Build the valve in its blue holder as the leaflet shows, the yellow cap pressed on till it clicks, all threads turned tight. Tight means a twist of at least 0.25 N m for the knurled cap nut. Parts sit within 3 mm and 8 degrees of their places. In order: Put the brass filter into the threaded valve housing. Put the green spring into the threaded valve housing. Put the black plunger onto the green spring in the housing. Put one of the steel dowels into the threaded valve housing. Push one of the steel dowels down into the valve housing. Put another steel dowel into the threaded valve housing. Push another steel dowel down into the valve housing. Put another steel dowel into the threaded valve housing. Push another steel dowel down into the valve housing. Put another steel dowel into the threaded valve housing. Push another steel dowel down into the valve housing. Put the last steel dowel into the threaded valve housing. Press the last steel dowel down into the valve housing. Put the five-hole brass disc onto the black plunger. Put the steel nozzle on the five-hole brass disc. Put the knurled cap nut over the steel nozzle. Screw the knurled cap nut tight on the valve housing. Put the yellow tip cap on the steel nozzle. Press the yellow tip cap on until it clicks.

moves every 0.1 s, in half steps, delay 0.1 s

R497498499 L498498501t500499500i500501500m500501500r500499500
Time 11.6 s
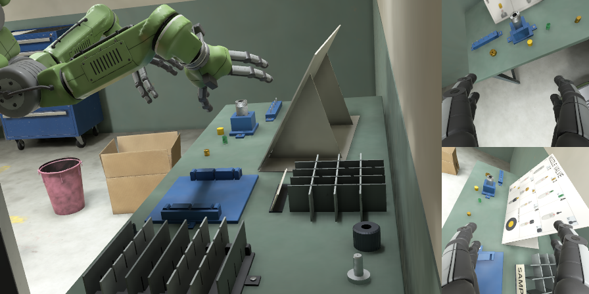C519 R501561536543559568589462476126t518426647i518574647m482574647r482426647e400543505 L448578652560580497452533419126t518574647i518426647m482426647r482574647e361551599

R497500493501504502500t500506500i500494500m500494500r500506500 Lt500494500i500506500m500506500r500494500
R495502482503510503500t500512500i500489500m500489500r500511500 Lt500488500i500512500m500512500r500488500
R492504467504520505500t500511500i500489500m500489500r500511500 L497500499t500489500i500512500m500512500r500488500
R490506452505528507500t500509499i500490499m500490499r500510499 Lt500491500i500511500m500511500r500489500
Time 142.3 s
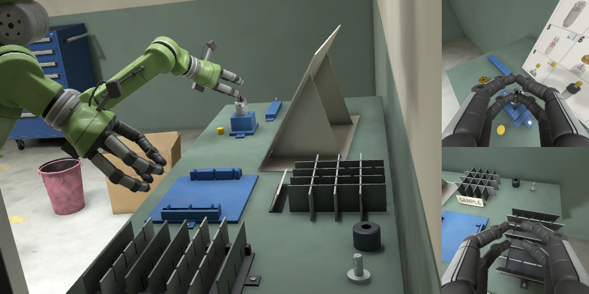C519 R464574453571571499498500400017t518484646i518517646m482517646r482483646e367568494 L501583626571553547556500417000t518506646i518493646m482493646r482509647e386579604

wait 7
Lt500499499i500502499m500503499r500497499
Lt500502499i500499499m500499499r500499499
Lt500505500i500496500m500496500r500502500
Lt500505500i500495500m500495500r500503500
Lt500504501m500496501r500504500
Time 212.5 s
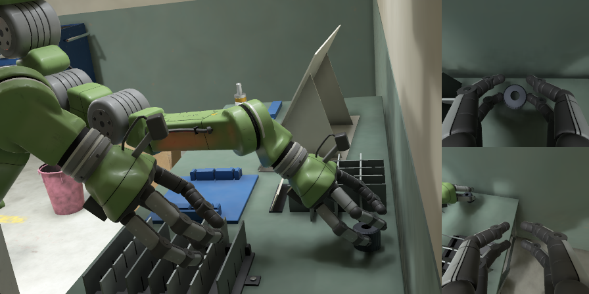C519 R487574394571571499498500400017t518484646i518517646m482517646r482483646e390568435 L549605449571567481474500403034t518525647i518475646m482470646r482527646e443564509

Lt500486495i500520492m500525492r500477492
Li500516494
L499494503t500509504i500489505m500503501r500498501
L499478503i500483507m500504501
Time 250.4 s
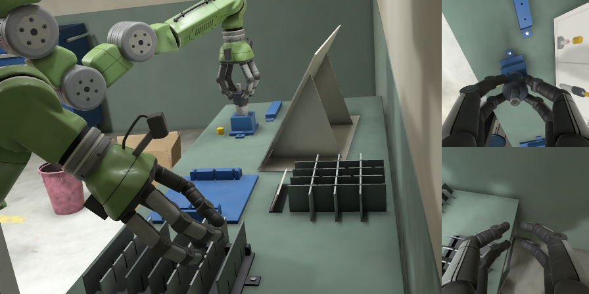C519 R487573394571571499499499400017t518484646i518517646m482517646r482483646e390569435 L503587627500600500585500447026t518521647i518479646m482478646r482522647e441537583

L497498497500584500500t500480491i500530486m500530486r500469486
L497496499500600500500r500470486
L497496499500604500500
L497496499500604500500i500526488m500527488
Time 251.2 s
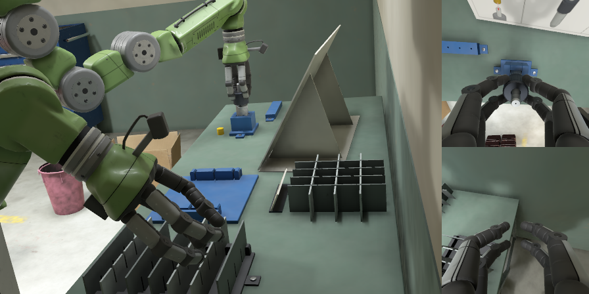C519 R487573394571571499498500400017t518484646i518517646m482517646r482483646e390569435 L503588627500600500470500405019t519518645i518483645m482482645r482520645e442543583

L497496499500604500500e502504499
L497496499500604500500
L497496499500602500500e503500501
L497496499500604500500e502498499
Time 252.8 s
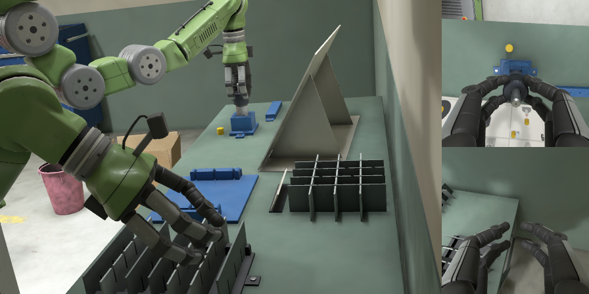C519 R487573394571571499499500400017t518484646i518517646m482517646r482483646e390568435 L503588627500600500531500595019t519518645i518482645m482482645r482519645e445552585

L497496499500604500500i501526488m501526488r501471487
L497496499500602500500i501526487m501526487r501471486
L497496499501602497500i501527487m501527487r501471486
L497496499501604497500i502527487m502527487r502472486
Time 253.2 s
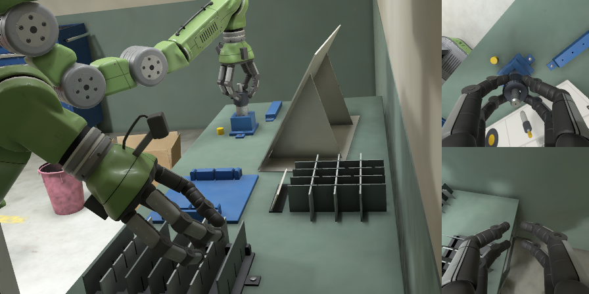C519 R488573394571571499499500400017t518484646i518517646m482517646r482483646e390568435 L503588627499600500589501545020t519518645i518482645m482482645r482519645e445553585

L497496499500598500500i502527487m502527487r502472486
L497496499500560500500i502526487m502527487r502471486
Li502526487m502527487r502471486
Li502526488m502527488r502471487
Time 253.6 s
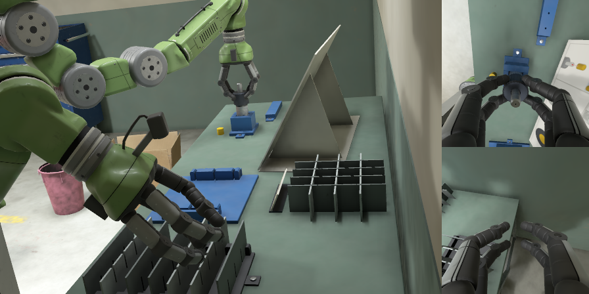C519 R487573394571571499499500400017t518484646i518517646m482517646r482483646e390568435 L503588627500600500598500482019t519518645i518482645m482482645r482519645e445553585

Li502526488m502527488r502471487
Lt499487495i501520492m501521492r501478491
Lt500495499i500507498m500507498r500492498
L497496499500498500500t500501500i500499500m500499500r500501500
L497498499500496500500t500501500
L499498498500490500500t500502499i500499499m500499499r500501499
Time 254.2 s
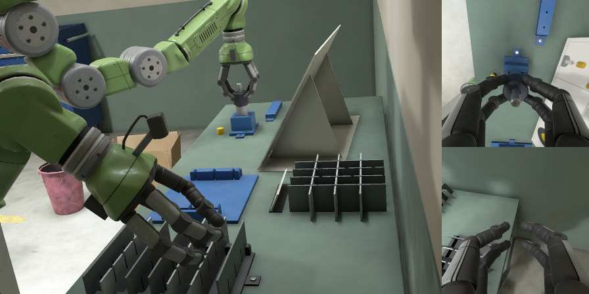C519 R487573394571571499498500400017t518484646i518517646m482517646r482483646e390568435 L503588627500600500598500482022t519519646i518481645m482480646r482521646e445553585

L497498497500454500500i500499500m500499500r500501500
L497498497500416500500t500502500i500498500m500498500r500502500
L497498499502400499500
L497498499502398499500
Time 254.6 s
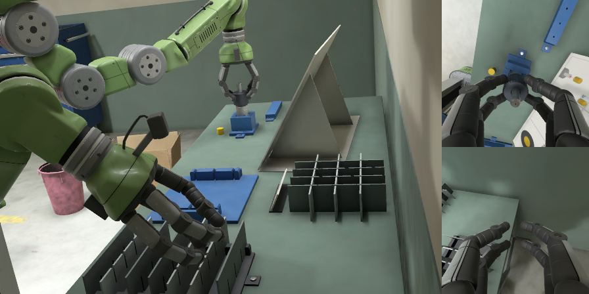C519 R488573394571571499499500400017t518484646i518517646m482517646r482483646e390568435 L503588627500600500599500516027t519522645i518479645m482478646r482523646e444551585

L497498499500396500500
L497498499500396500500
L497498499500396500500m500501500
L499498498499396498500
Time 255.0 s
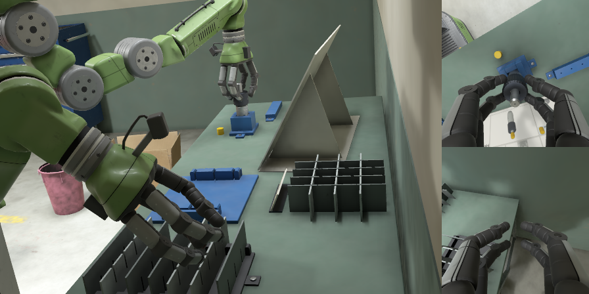C519 R487574394571571499498500400017t518484646i518517646m482517646r482483646e390568435 L503588627500600500558500581028t519522645i518478645m482477646r482524646e443547584

L499496498499396498500
L497496499500396500500i500501500e499486498
L497496499500396500500e502498499
L497498499500396500500e502502499
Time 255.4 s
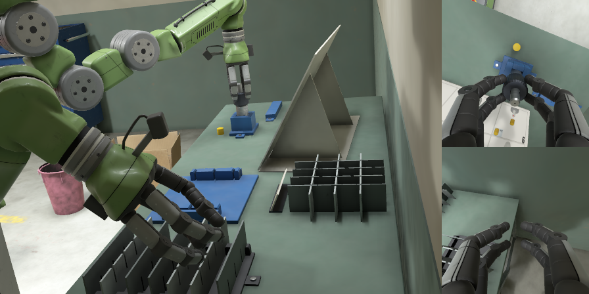C519 R487573394571571499498500400017t518484646i518517646m482517646r482483646e390568435 L503588627500600500483500599029t519522645i518478645m482477646r482524646e442542583

L497498499500398500500e502500499
L497498499500396500500e502498499
L497498499500396500500e502498499
L497498499500396500500i500501499r500499500e502500499
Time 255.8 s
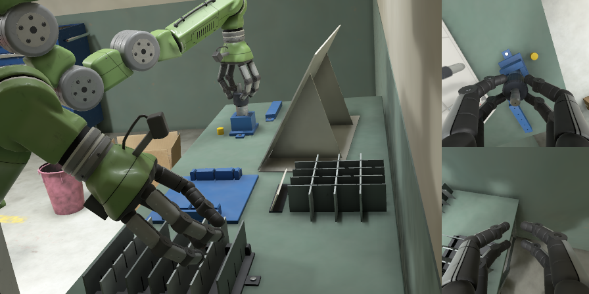C519 R487573394571571499498500400017t518484646i518517646m482517646r482483646e390568435 L503588627500600500418500557028t519522645i518478645m482477646r482524646e442542583

L497498499500396500500e503502501
L497498499500396500500
L497498499500396500500
L497496499502396499500
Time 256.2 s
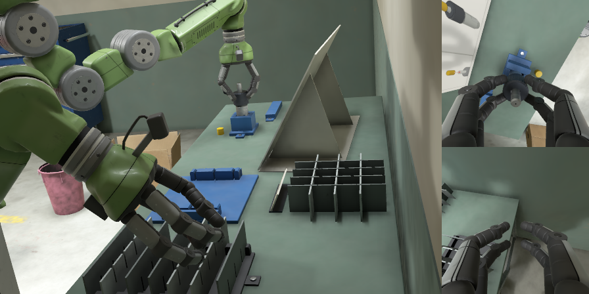C519 R487574394571571499498500400017t518484646i518517646m482517646r482483646e390568435 L503588627500600500402500482027t519522645i518479645m482478646r482523646e442541583

L497496499502396499500
L497498499499396498500
L497498499499396498500
L497498499500396500500i500500501
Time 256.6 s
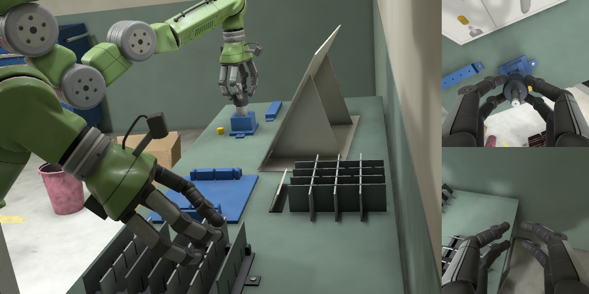C519 R487573394571571499499500400017t518484646i518517646m482517646r482483646e390568435 L503588627500600500444500417027t519522645i518479645m482478646r482523646e441536582

L497498499500396500500
L497498499502396499500i500499501
L497498499502396499500
L497498499500396500500
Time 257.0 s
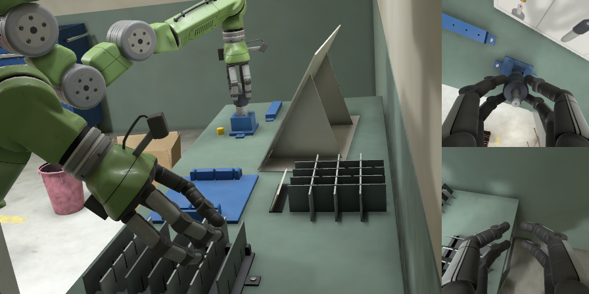C519 R487573394571571499499500400017t518484646i518517646m482517646r482483646e390568435 L503588627500600500520500402028t519522646i518478646m482478646r482523646e441536582

L497498499500396500500
L497498499500402500500
L497496499499438498500
L497496499
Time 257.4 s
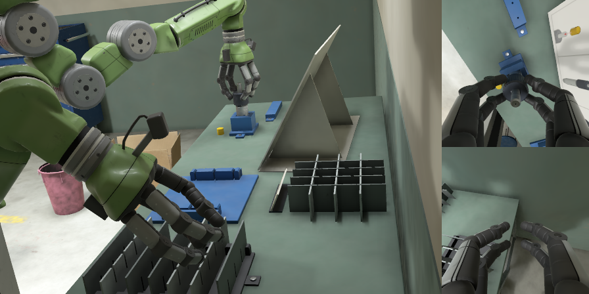C519 R487573394571571499498500400017t518484646i518517646m482517646r482483646e390568435 L503588627500600500583500444028t519522646i518478646m482478646r482523646e441536582

hold
hold
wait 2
L497500499
Li500500499r500500499
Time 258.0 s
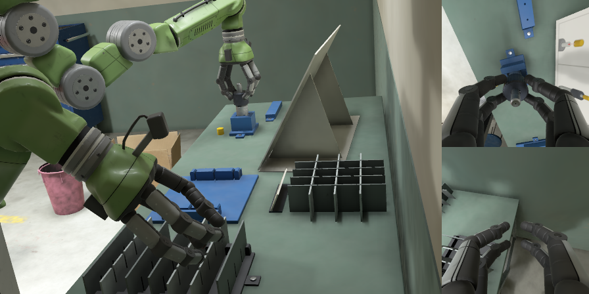C519 R487573394571571499498500400017t518484646i518517646m482517646r482483646e390568435 L503588627500600500587500451028t519522646i518478646m482478646r482523646e441536582

hold
hold
Lt499497501i500503502m500503501r500497501
L499498498500502500500t499492501i500507502r500491502
Lt499497501m500503501r500495502
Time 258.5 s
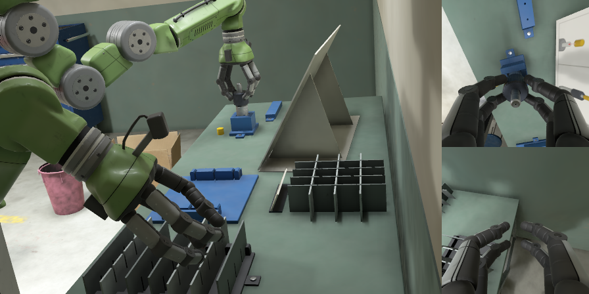C519 R487573394571571499498500400017t518484646i518517646m482517646r482483646e390568435 L503588627500600500587500451026t519521646i518479646m482478646r482523646e441536582

L497498499500510500500t500498499i500504498m500506498r500497499
L497500499500546500500t500490495i500517492m500519492r500485493
L497500499500584500500t500481492i500527487m500529487r500474487
L497498499502602499500t500484493i500523490m500524490r500477490
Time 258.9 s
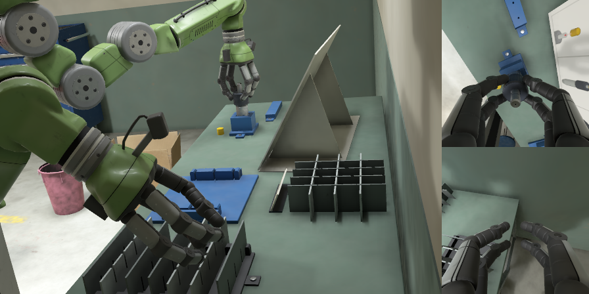C519 R487574394571571499499500400017t518484646i518517646m482517646r482483646e390568435 L503588627500600500573500431021t519519646i518482646m482481646r482520646e441537583

L497498499502604499500t499483493i500524489m500525489r500475489
L497496499500602500500t499481491i500527487m500527487r500472487
L497496499500602500500t499480491i500528486m500529486r500471486
L497496499500604500500
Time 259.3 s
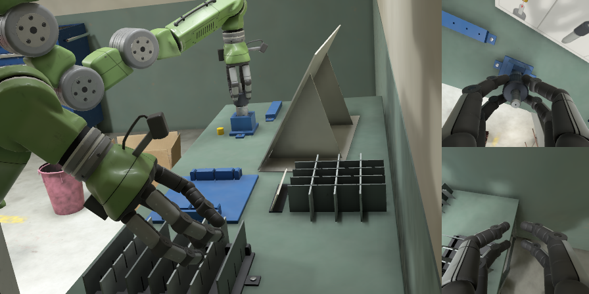C519 R487574394571571499498500400017t518484646i518517646m482517646r482483646e390568435 L503588627500600500503500400019t519517646i518482645m482482645r482519646e442541583

L497496499500604500500
L497496499500604500500
L497496499500602500500
L497496499500604500500
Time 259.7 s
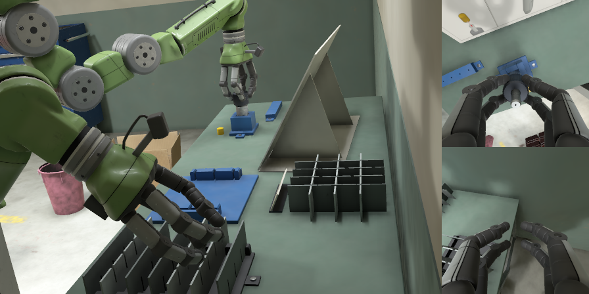C519 R487573394571571499498500400017t518484646i518517646m482517646r482483646e390568435 L503588627500600500431500428019t519517646i518483645m482482645r482519645e442545583

L497496499500604500500e503506501
L497496499500604500500e500498500
L497496499500604500500e500498500
L497496499500604500500e501500502
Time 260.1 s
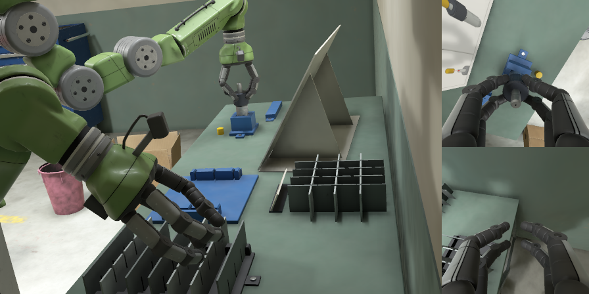C519 R487573394571571499498500400017t518484646i518517646m482517646r482483646e390568435 L503588627500600500400500498019t519517646i518483645m482482645r482519645e443546584

L497496499500604500500e501498502
L497496499500604500500e500496500
L497496499500602500500
L497496499499602498500
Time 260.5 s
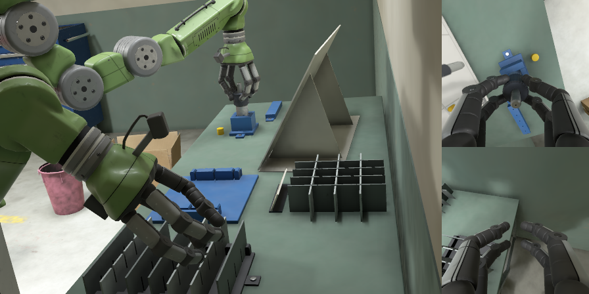C519 R488573394571571499498500400017t518484646i518517646m482517646r482483646e390568435 L503588627499600500428500569019t519517646i518483645m482482645r482519645e443546584

L497496499499604498500
L497498499502604499500
L497496499502604499500
L497496499500604500500
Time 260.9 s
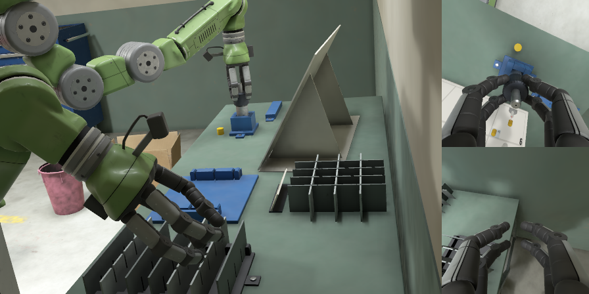C519 R487573394571571499499500400017t518484646i518517646m482517646r482483646e390568435 L503588627500600500498500600019t519517646i518482645m482482645r482519645e444550584

L498496501500604500500
L497496499500602500500
L497496499500602500500
L497498499500604500500
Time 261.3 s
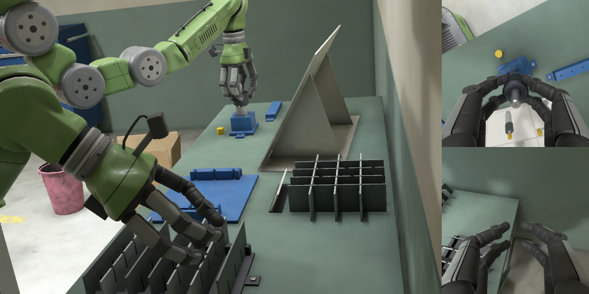C519 R488573394571571499499500400017t518484646i518517646m482517646r482483646e390568435 L503588627500600500570500572019t519517645i518482645m482482645r482519645e445553585

L497496499500604500500
L497496499500604500500
L497496499499596498500
L497496499499560498500
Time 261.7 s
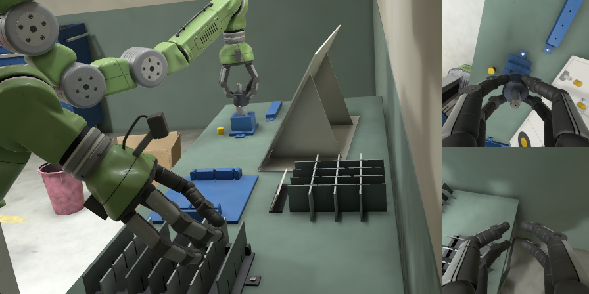C519 R488574394571571499498500400017t518484646i518517646m482517646r482483646e390568435 L503588627500600500600500502019t519517645i518482645m482482645r482519645e445553585

Li501528486m501528487r501471485
L497496499502502499500t499487494i501520491m501520492r501479490
Lt499488495i501519492m501519493r501480491
L497496499500500500500t499485494i501522490m501523491r501477490
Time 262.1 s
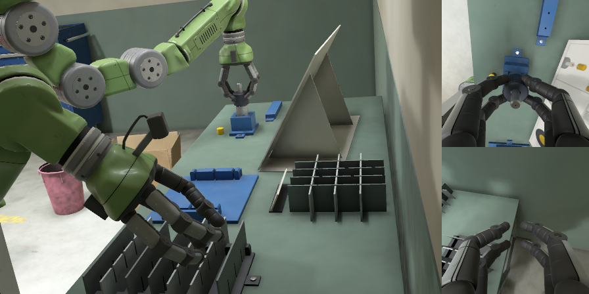C519 R487573394571571499498500400017t518484646i518517646m482517646r482483646e390568435 L503588627500600500599500484019t519518646i518482645m482482645r482519645e445554585

Lt499484493i501524489m501524490r501475489
Lt499483492i501525488m501526488r501473487
Lt499486494i501521491m501521492r501478491
Lt500495499i500507498m500507498r500492498
L497496499500498500500t500501500i500499500m500499500r500501500
L497498499500496500500t500501500i500499500m500499500r500501500
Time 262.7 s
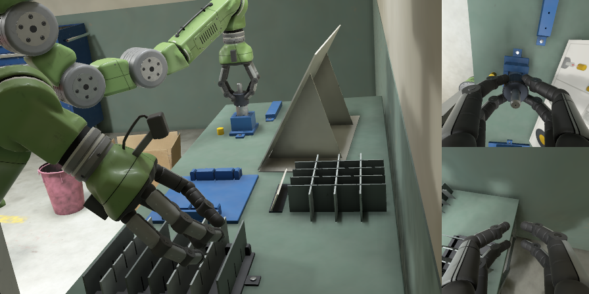C519 R487573394571571499498500400017t518484646i518517646m482517646r482483646e390568435 L503588627500600500599500485021t520518646i518482646m482481646r482520646e445554585

L497498499500490500500t500502500i500499500m500499500r500502500
L497498499500456500500t500502500i500498500m500498500r500502500
L497498499500418500500t500504500i500497500m500497500r500504500
L497498497502400499500i500496500m500497500
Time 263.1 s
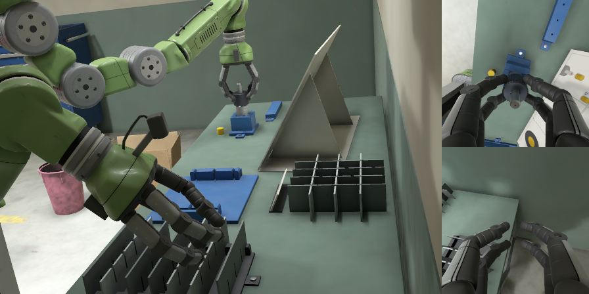C519 R487573394571571499498500400017t518484646i518517646m482517646r482483646e390568435 L503588627500600500600500509026t520521646i518479646m482478646r482523646e445553585

L499498496502396499500m500498499
L499498498500398500500m500499500r500499500
L497498499500400500500t499501500i500499500m500499500r500499500
L497498499500398500500t499502500i500499500r500500501
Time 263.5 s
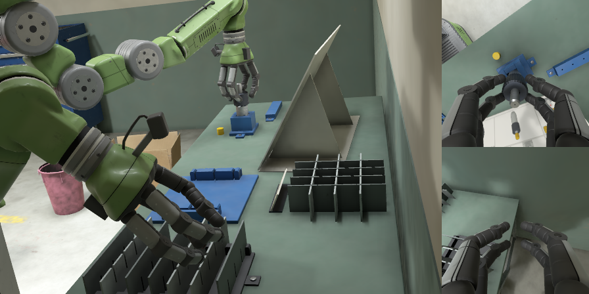C519 R487574394571571499498500400017t518484646i518517646m482517646r482483646e390568435 L503588627500600500565500576032t520524646i518476646m482475646r482525646e443548584

L497498499499398498500i500499500
L497496499499398498500i500499500r500501500
L497498499500398500500m500499501r500501500
L497498499500398500500e500488496
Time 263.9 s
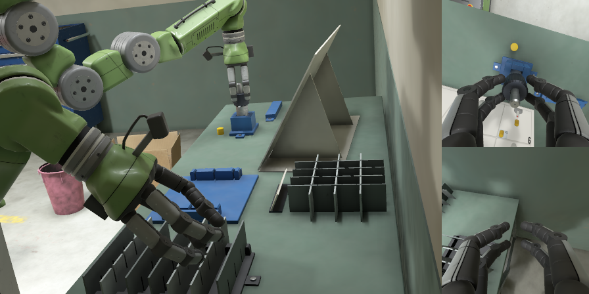C519 R487573394571571499498500400017t518484646i518517646m482517646r482483646e390568435 L503588627500600500492500600035t519526646i518475646m482475646r482525647e442543583

L497498497500398500500e501500497
L497498499500398500500e502502499
L497496499500398500500e502500499
L497496499500398500500e502502499
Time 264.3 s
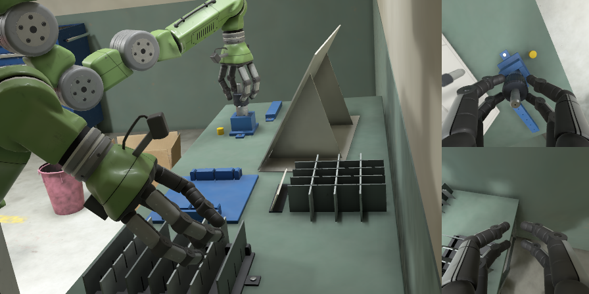C519 R487574394571571499499500400017t518484646i518517646m482517646r482483646e390568435 L503588627500600500425500566035t519526646i518475646m482474647r482526647e442542583

L497498499500398500500e502500499
L497498499500398500500e501498497
L497498499500398500500e501502497
L497498499499398498500e501500497
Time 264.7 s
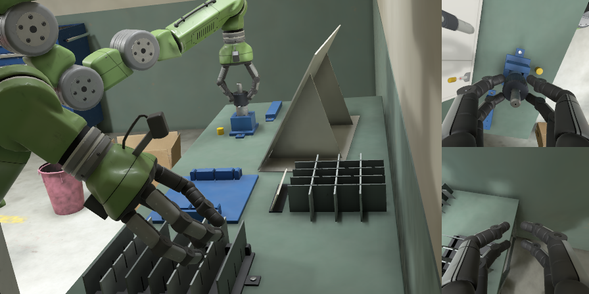C519 R487573394571571499498500400017t518484646i518517646m482517646r482483646e390568435 L503588627500600500400500494035t519526646i518475646m482474647r482526647e442542583

L497496499499398498500e499498498
L497498499500398500500e502502499
L497500499500398500500e504504499
L499496498500398500500e501498497
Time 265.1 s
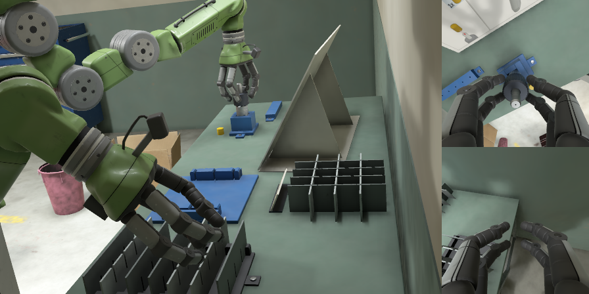C519 R487574394571571499498500400017t518484646i518517646m482517646r482483646e390568435 L503589627500600500433500425035t519526646i518475646m482474647r482526647e442542583

L497496499500406500500e501500497
L497498499500442500500
L497498499500478500500
hold
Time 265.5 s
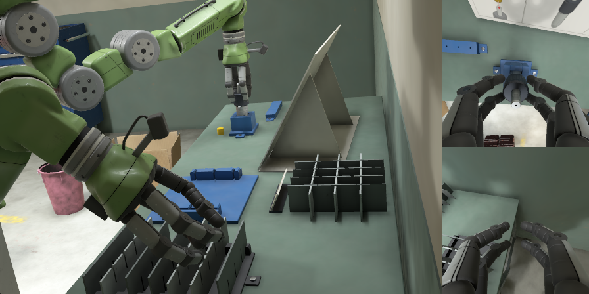C519 R487574394571571499499500400017t518484646i518517646m482517646r482483646e390568435 L503588627500600500482500402035t519526646i518475646m482474647r482526647e442542583

hold
L497498497500504500500t500498501i500502501m500504500r500497500
Lt500493501i500508501m500509500r500492500
L497498499502504499500t500491500i500508500r500492500
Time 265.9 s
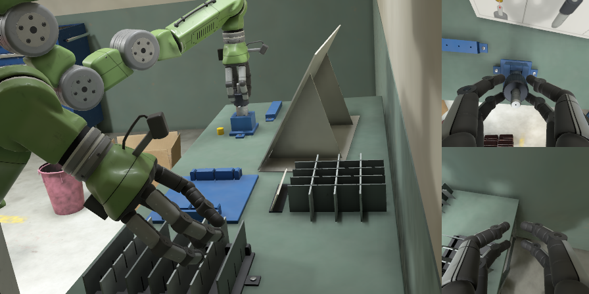C519 R487573394571571499499500400017t518484646i518517646m482517646r482483646e390568435 L503588627500600500482500402033t519525647i518475647m482476647r482525647e442542583

L497498499502510499500t500493498i500510497m500510497r500490497
L497498499500548500500t500487494i500519492m500521491r500479492
L497498499500586500500t500479490i500530485m500532484r500469485
L497498499500604500500i500530485m500531484r500469485
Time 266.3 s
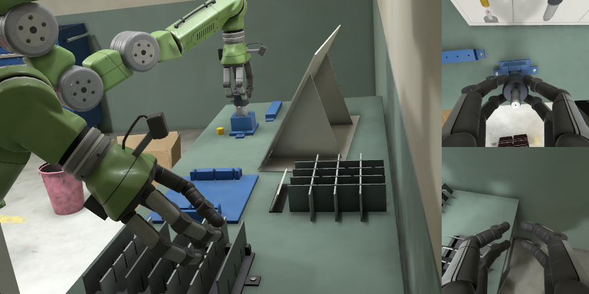C519 R487574394571571499498500400017t518484646i518517646m482517646r482483646e390568435 L503589627500600500457500410023t519519646i518481646m482481646r482519646e442543583

L497496499500608500500t499480491m500530485
L497496499500608500500
L497496499500606500500e503504503
L497496499500606500500
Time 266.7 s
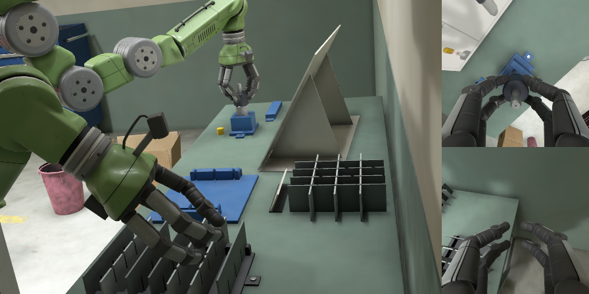C519 R488573394571571499499500400017t518484646i518517646m482517646r482483646e390568435 L503589627500600500405500469021t519518645i518482646m482482646r482519646e443547584

L497496499500608500500e503500501
L497496499500608500500
L497496499500608500500
L497496499500608500500
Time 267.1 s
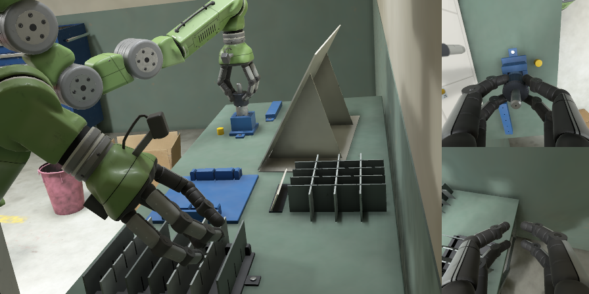C519 R487574394571571499498500400017t518484646i518517646m482517646r482483646e390568435 L503589627500600500412500548021t519518645i518482646m482482646r482519646e443548584

L497496499500608500500
L497496499500608500500
L497496499500608500500
L497496499500608500500
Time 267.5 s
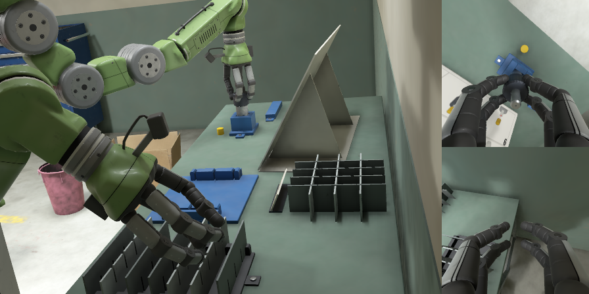C519 R487574394571571499498500400017t518484646i518517646m482517646r482483646e390568435 L503589627500600500475500597021t519518645i518482646m482482646r482519646e444551584

L497496499500600500500
L497496499500562500500
L497496499502522499500
hold
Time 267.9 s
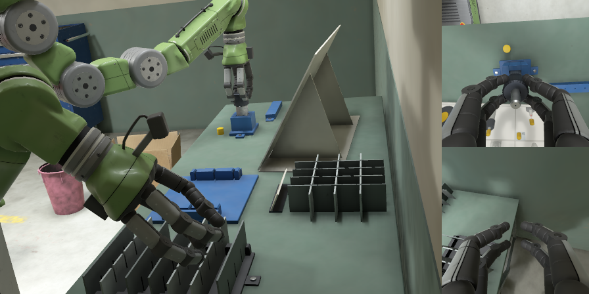C519 R487574394571571499498500400017t518484646i518517646m482517646r482483646e390568435 L503589627500600500532500595021t520518645i518481646m482483646r482519646e445554585

L498496501500500500500
hold
Le488460492
hold
Lt498482492i501529486m501529486r501470485
L497496499500506500500
